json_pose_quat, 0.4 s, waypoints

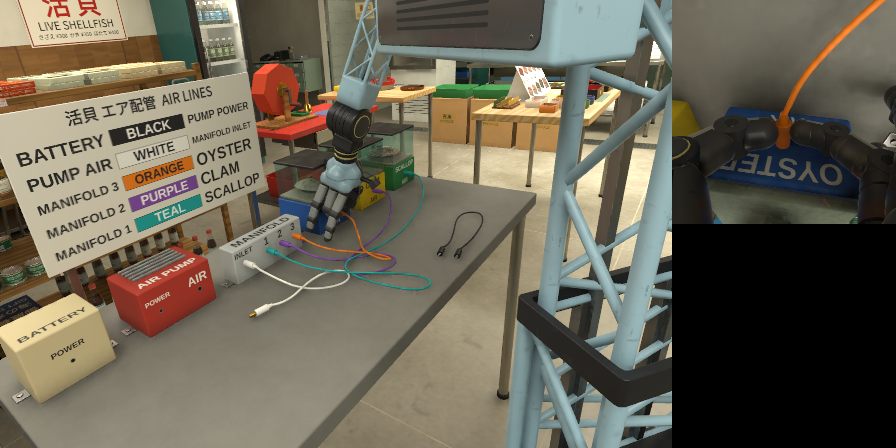R 719 147 45, 29 6 -96, -56 82 -12, 9, tips 0 -17 158, 30 95 176, 0 15 162, -30 95 176. Base. Camera -368 441 517, 89 -22 -41, -28 -96 -8
{"arm": {"position": [0.719, 0.147, 0.045], "rotation": [0.147, -0.301, 0.942, -0.016], "gripper": 0.009, "thumb": [0.000, -0.017, 0.158], "index": [0.030, 0.095, 0.176], "middle": [0.000, 0.015, 0.162], "ring": [-0.030, 0.095, 0.176]}, "base": [0.000, 0.000, 0.000]}

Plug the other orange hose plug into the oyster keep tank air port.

{"arm": {"position": [0.717, 0.146, 0.047], "rotation": [0.146, -0.300, 0.943, -0.016], "gripper": 0.015, "thumb": [0.000, -0.021, 0.158], "index": [0.030, 0.119, 0.162], "middle": [0.000, 0.019, 0.161], "ring": [-0.030, 0.120, 0.161]}, "base": [0.000, 0.000, -0.001]}
